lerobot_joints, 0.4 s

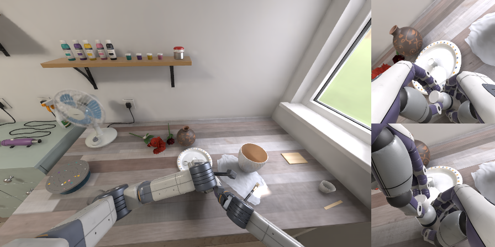R joints 6 39 -49 119 -5 -38 105, 442 -39 45, 19 76 -62, 97 -26 -1, 27, tips 15 25 124, 21 67 126, 4 67 125, -12 59 121, -28 61 109. L joints 39 9 -67 113 5 -109 73, 443 -37 103, -1 0 -100, -100 -9 1, 17, tips 14 -30 124, 23 -62 125, 7 -63 125, -10 -43 56, -22 -42 51. Torso joints 686. Base. Head 4 38. Camera 136 7 661, 79 6 -62, 8 -100 0
{"right_j1.pos": 5.5, "right_j2.pos": 39.0, "right_j3.pos": -49.1, "right_j4.pos": 119.3, "right_j5.pos": -4.9, "right_j6.pos": -38.5, "right_j7.pos": 105.3, "right_grip.pos": 28, "right_thumb_x.pos": 15.1, "right_thumb_y.pos": 25.0, "right_thumb_z.pos": 124.3, "right_index_x.pos": 21.4, "right_index_y.pos": 66.7, "right_index_z.pos": 125.8, "right_middle_x.pos": 4.2, "right_middle_y.pos": 67.0, "right_middle_z.pos": 125.5, "right_ring_x.pos": -12.5, "right_ring_y.pos": 59.2, "right_ring_z.pos": 120.6, "right_little_x.pos": -27.6, "right_little_y.pos": 61.3, "right_little_z.pos": 109.5, "left_j1.pos": 38.8, "left_j2.pos": 9.2, "left_j3.pos": -67.1, "left_j4.pos": 113.3, "left_j5.pos": 5.2, "left_j6.pos": -108.6, "left_j7.pos": 73.0, "left_grip.pos": 18, "left_thumb_x.pos": 14.5, "left_thumb_y.pos": -30.1, "left_thumb_z.pos": 124.1, "left_index_x.pos": 23.1, "left_index_y.pos": -61.5, "left_index_z.pos": 125.3, "left_middle_x.pos": 7.0, "left_middle_y.pos": -63.0, "left_middle_z.pos": 125.3, "left_ring_x.pos": -10.0, "left_ring_y.pos": -43.3, "left_ring_z.pos": 55.7, "left_little_x.pos": -21.9, "left_little_y.pos": -41.9, "left_little_z.pos": 50.9, "t1.pos": 686.3, "forward.pos": 0.0, "left.pos": 0.0, "turn_left.pos": 0.0, "pan.pos": 4.3, "tilt.pos": 38.0}

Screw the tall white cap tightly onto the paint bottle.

{"right_j1.pos": 5.6, "right_j2.pos": 39.0, "right_j3.pos": -49.2, "right_j4.pos": 119.3, "right_j5.pos": -4.9, "right_j6.pos": -38.5, "right_j7.pos": 105.3, "right_grip.pos": 12, "right_thumb_x.pos": 17.0, "right_thumb_y.pos": 48.2, "right_thumb_z.pos": 117.1, "right_index_x.pos": 20.5, "right_index_y.pos": 51.7, "right_index_z.pos": 120.9, "right_middle_x.pos": 3.8, "right_middle_y.pos": 60.0, "right_middle_z.pos": 122.4, "right_ring_x.pos": -11.7, "right_ring_y.pos": 58.0, "right_ring_z.pos": 120.2, "right_little_x.pos": -27.5, "right_little_y.pos": 61.3, "right_little_z.pos": 109.5, "left_j1.pos": 38.4, "left_j2.pos": 9.4, "left_j3.pos": -67.4, "left_j4.pos": 112.9, "left_j5.pos": 4.8, "left_j6.pos": -107.9, "left_j7.pos": 73.1, "left_grip.pos": 2, "left_thumb_x.pos": 15.6, "left_thumb_y.pos": -44.8, "left_thumb_z.pos": 120.1, "left_index_x.pos": 21.9, "left_index_y.pos": -54.9, "left_index_z.pos": 123.2, "left_middle_x.pos": 6.5, "left_middle_y.pos": -54.9, "left_middle_z.pos": 122.1, "left_ring_x.pos": -10.2, "left_ring_y.pos": -43.6, "left_ring_z.pos": 55.5, "left_little_x.pos": -21.2, "left_little_y.pos": -41.1, "left_little_z.pos": 51.4, "t1.pos": 686.3, "forward.pos": 0.0, "left.pos": 0.1, "turn_left.pos": 0.0, "pan.pos": 4.3, "tilt.pos": 38.0}
